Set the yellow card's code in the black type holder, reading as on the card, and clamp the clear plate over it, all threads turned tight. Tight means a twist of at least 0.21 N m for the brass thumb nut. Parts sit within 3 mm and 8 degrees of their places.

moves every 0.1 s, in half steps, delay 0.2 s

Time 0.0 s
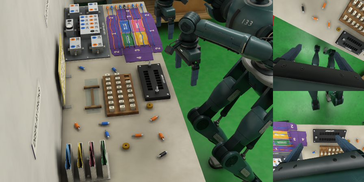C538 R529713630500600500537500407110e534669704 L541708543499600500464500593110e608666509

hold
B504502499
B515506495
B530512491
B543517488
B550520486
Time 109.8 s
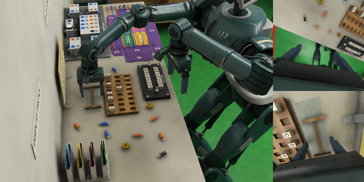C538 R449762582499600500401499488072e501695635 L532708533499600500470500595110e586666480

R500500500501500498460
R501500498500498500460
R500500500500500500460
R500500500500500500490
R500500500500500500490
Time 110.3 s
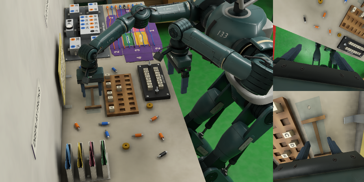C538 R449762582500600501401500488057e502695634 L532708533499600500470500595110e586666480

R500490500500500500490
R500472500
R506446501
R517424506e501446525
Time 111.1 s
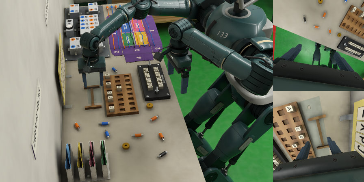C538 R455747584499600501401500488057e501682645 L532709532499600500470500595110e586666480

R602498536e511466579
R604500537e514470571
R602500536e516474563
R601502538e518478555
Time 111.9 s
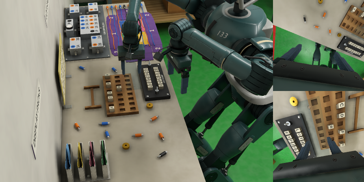C538 R498745600499600501401499488057e508669673 L532709533499600500470500595110e586666480

R568506524e510492520
R542516514
R521522508
R507520503
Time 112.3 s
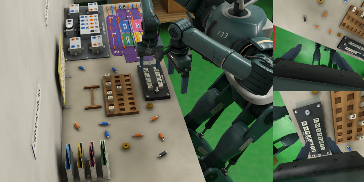C538 R515746607500600501401500488057e510667678 L532708533499600500470500595110e586666480

R502512501
R499506497
R499504497
hold
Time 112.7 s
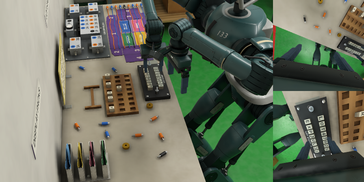C538 R516749608500600501401500488057e509668677 L532708533499600500470500595110e586666480

hold
hold
R500500500
R499504502
R501508503
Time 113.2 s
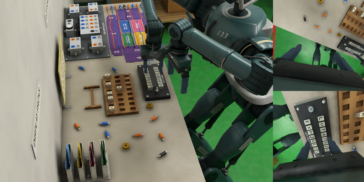C538 R516750607500600501401500488057e509669677 L532708533499600500470500595110e586666480

R502510501
R500510500
R500510500
R500510500
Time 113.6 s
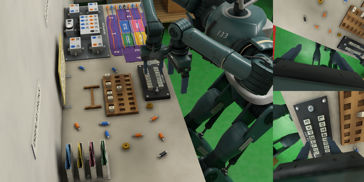C538 R516752608500600501401500488057e508670677 L532708533499600500470500595110e586666480

R500512500
R500512500
R500510500
R500510500
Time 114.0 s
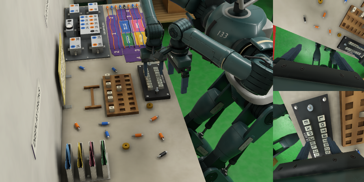C538 R516755608500600501401500488057e507671676 L532708533499600500470500595110e586666480

R500508500
R500504500
hold
hold
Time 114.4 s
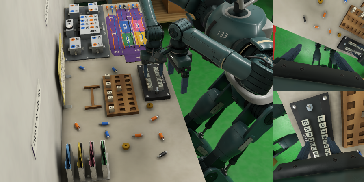C538 R516756608500600501401500488057e507672676 L532708533499600500470500595110e586666480

R500502500500500500513 L493504497500494500460
L486510493500486500460
L478518490500476500460
R500498500 L471524486500470500460
R500482500 L466526483500466500460
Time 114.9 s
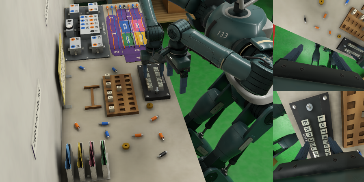C538 R516756608500600501401500488070e507672676 L530710531499600500463500593091e585666480

R498466499 L467526482500464500468
R500460496500496500500 L467524482500466500500
R500462491500492500500 L466526483500466500500e488500505
R498468481500488500500e504480491 L466526483499464502500
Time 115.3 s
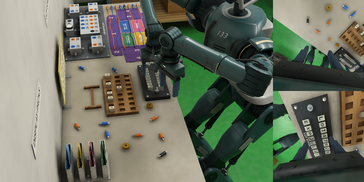C538 R516752607500600501401500487070e508669677 L523716528499600500441500580055e582668480

R495474473500488500500 L466524483499464502500
R495484464500488500500 L467526482502466501500
R494494462500488500500 L467526482500466500500
R495500460500488500500 L467526482500464500500
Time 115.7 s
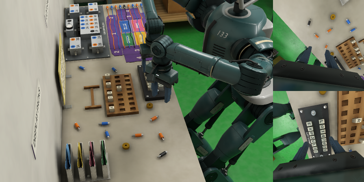C538 R516745603500600501402500479070e508666672 L516721524499600500421499562046e579669482

R495500460500488500500 L466524483499466502500
R494500462500488500500 L466526483499466502500
R494500462498490499500 L466526483500466500500
R495500460498490499500 L467526482500464500500
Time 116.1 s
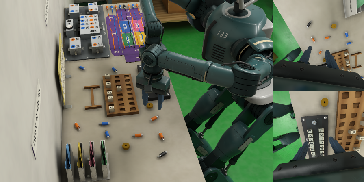C538 R515745594500600501405500470070e506667664 L508727520499600500408499539046e574671483

R495500460500488500500 L466524483499464502500
R495500460500488500500 L466526483499466502500
R495500460500488500500 L467526482500466500500e478504514
R495500460500488500500 L467526482500464500500
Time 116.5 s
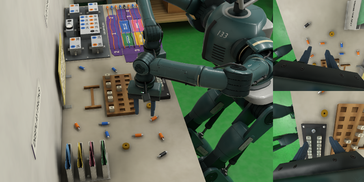C538 R514745585500600501407501462070e505668656 L501733516499600500401499513046e570673485

R494500462500488500500 L464524483501466503500
R492500461500488500500e502502463 L466524483502466501500
R493500459500488500500 L467526482500464500500
R495500460500488500500 L467526482500464500500
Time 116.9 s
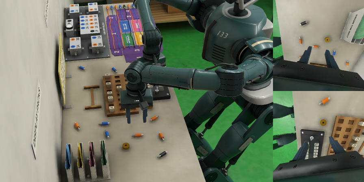C538 R513745577501600501411501454070e505670647 L493738512499600500401499487046e565675488

R496502462498488499500 L468528484499466502500
R494512466498488499500 L475532488499472502500
R494522471500490500500 L482534491500478500500
R498528481500490500500 L489534495500488500500
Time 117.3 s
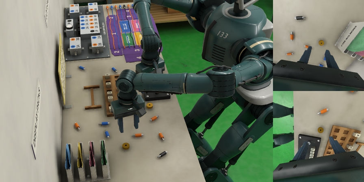C538 R511746567501600501417501445070e505672640 L486745509498600500409498459046e560679491

R499530493499492502500 L495530497
R498522499499496502500 L500522500
R500512500500498500500 L500512500
R500504500 L500506500
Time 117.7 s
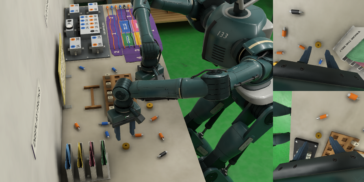C538 R511751565501600501420501440070e505676636 L484751508499600500411499454046e558682491

R500502500 L500502500
hold
hold
R500516500500500500476 L502514501
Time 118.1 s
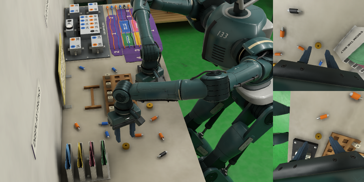C538 R511752565501600501420501440070e505676636 L484753508498600500411499455046e558682491

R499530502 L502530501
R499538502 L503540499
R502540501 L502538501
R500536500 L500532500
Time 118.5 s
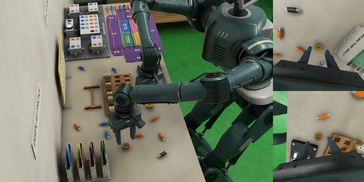C538 R511758565501600501420501440050e504679636 L485758508499600500411499455046e557685491

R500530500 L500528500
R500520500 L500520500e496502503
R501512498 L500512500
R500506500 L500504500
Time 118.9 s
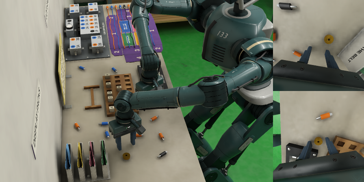C538 R511764565501600501420501440046e503682634 L485764508499600500411499455046e556687491

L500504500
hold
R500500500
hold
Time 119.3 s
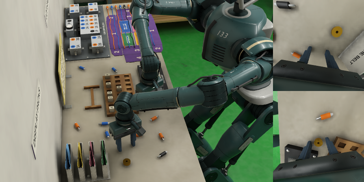C538 R511765565501600501420501440046e503683634 L485765508498600500411498455046e556687491

hold
R500500500500500500460 L500496500
R500500500500500500460 L500494500
R500500500500500500460 L500492500
L500492500
L500492500
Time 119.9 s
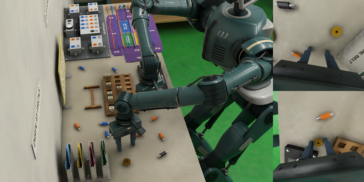C538 R511765565501600501420501440027e503683634 L485764508498600500411498455046e556687491

R500496500 L500494500
R500480500 L500494500
R500460500500498500500 L500492500
R501442503500486500500 L500492500
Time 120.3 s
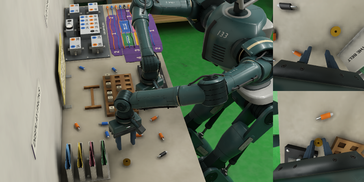C538 R511764565501600501420501440026e503682635 L485763508498600500411498455046e557686491

R501430512500472500500e506464521 L500492500
R501432530500466500500e503462539 L500492500
R503442548500466500500e500470555 L500492500
R503464566500468500500e498482568 L500492500
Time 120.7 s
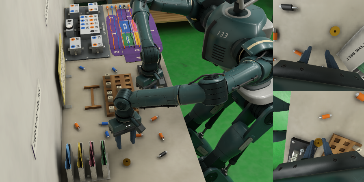C538 R511751567500600501429501429026e504675640 L485761508498600500411498455046e557685491

R503484575500468500500e498490577 L500492500
R504494580501466498500 L499492502
R503498581501466498500 L499494502
R503500581500466500500 L500494500
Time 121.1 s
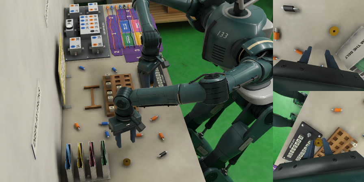C538 R512744581500600500449500414026e504672656 L485759508498600500411498455046e557684491

R503500581502466501500 L500492500
R503498581502466501500 L500492500
R503498581501468498500e522506582 L498494499
R504500580501468498500 L498492499
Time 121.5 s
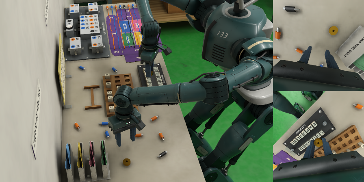C538 R512744599500600500473500404026e506674675 L485758508498600500411498455046e557684491

R504500580502466501500 L500492500
R503500581502466501500 L500492500
R504498580500468500500 L500492500
R503502572500470500500 L500492500
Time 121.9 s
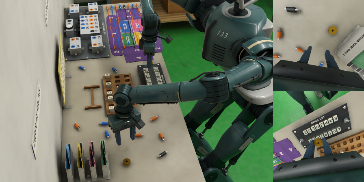C538 R512744617500600500499500400026e513678694 L485756508499600500411499455046e557683491

R502508559502474501500 L500492500
R500516536503480499500 L500494500
R500522513501488498500 L500494500
R499518502500494500500 L500494500
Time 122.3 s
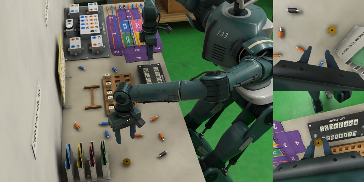C538 R513746632500600500521500402026e520683706 L485754508498600500411498455046e558682491

R500512500 L500494500
L500496500
R500502500
L500498500
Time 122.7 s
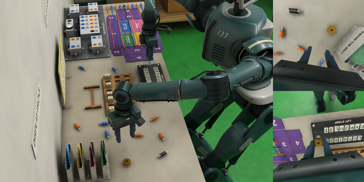C538 R513749632500600500524500403026e520685706 L485753508498600500411498455046e558682491

hold
hold
hold
L500482500
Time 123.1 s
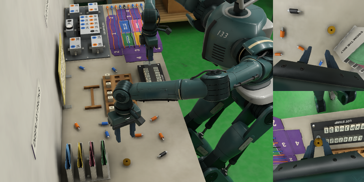C538 R513749632500600500524500403026e520685706 L484753508498600500411498455046e558682491

L501464498500496500500
L500464496503486504500
L500478491505476507500
L500488487506470510500
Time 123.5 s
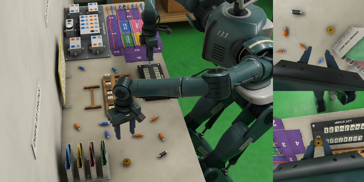C538 R513749632500600500524500403026e520685706 L485747507497600500413498451046e559679491

L502492483505468512500
L502498483505468512500
L500500482505466512500
L501500480506466510500
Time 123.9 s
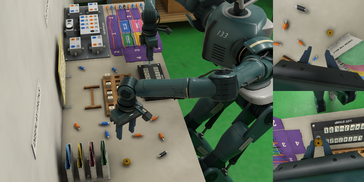C538 R513749632500600500524500403026e520685706 L485745504489599503427494432046e564678487

L502500481506468510500
L502500481505468512500e525494485
Re501492498 L501500480505468512500e524492487
L501500480506468510500
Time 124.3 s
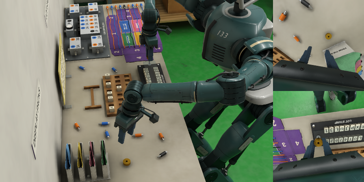C538 R513749632500600500524500403026e520685706 L485745500480598504447492415046e570678483

L501500480506466510500
L501500480505466512500
L502500481505468512500
L503500479506468510500
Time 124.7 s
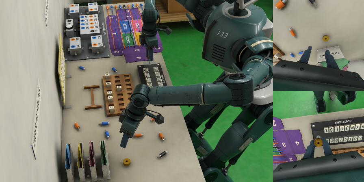C538 R513749632500600500524500403026e520684706 L485745495471596502471493405046e574678480

L502500479506466510500
L501504480506466510500e520512487
L500508482504468511500e517514488
L501512485505472509500e513512491
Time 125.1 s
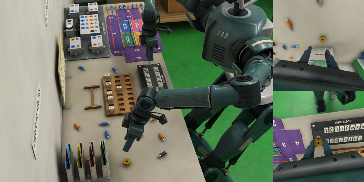C538 R513749632500600500524500403026e520684706 L485745491463593498496497400046e579679478

L502514487504478506500
L502524492503488504500
L500528496
L501522498
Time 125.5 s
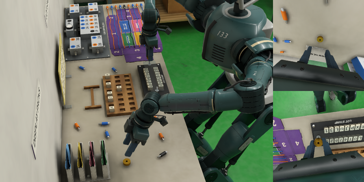C538 R513749632500600500524500403026e520684706 L486749488459591495512500401046e581681476

L500512500
L500506500
hold
hold
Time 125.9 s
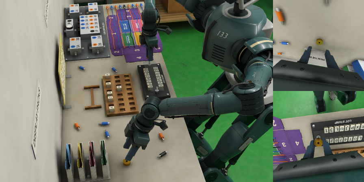C538 R513749632500600500524500403026e520684706 L486752488459591495512500401046e580682476

hold
L500516500
L499530502
L499538502e495528496
L498536499
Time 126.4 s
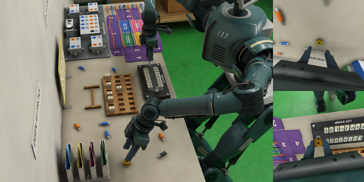C538 R513749632500600500524500403026e520684706 L486754488459591495512500401046e580684476

L501534498
L500528500
L500520500
L500512500
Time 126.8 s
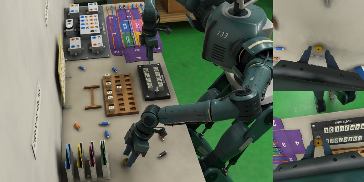C538 R513749632500600500524500403026e520684706 L486763488459591495512500401046e579688476

L500506500
hold
hold
L500500500500500500460
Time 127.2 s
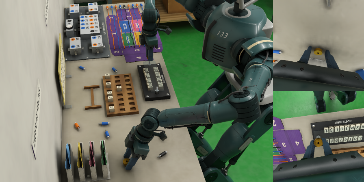C538 R513749632500600500524500403026e520684706 L485764488459591495512500401046e578689476

L500500500499500502460
L500500500499500502460
L500500500500500500463
hold
hold
